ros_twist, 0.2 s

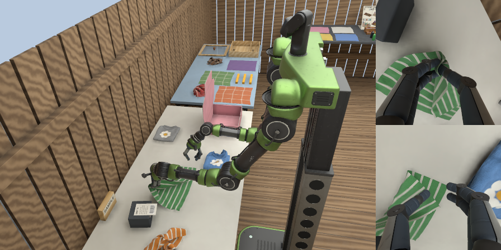R 549 -191 83, 14 0 -99, -88 -47 -12, 32, tips 0 -25 145, 12 24 147, -12 24 147. L 710 81 97, 31 -8 -95, 57 -78 25, 0, tips 0 5 145, 12 -5 147, -12 -2 146. Base. Camera 152 1161 1299, 24 -79 -56, -97 -24 -7

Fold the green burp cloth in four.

right_twist: {linear: {x: 0.000, y: 0.000, z: 0.000}, angular: {x: 0.00, y: 0.00, z: 0.00}}
right_gripper: {position: 0.032}
right_thumb: {thumb_x: 0.000, thumb_y: 0.000, thumb_z: 0.000}
right_index: {index_x: 0.000, index_y: 0.000, index_z: 0.000}
right_middle: {middle_x: 0.000, middle_y: 0.000, middle_z: 0.000}
left_twist: {linear: {x: 0.072, y: -0.027, z: -0.069}, angular: {x: 0.05, y: -0.15, z: 0.31}}
left_gripper: {position: 0.000}
left_thumb: {thumb_x: 0.000, thumb_y: 0.000, thumb_z: 0.000}
left_index: {index_x: 0.000, index_y: 0.000, index_z: 0.000}
left_middle: {middle_x: 0.000, middle_y: 0.000, middle_z: 0.000}
cmd_vel: {linear: {x: 0.000, y: 0.000}, angular: {z: 0.00}}
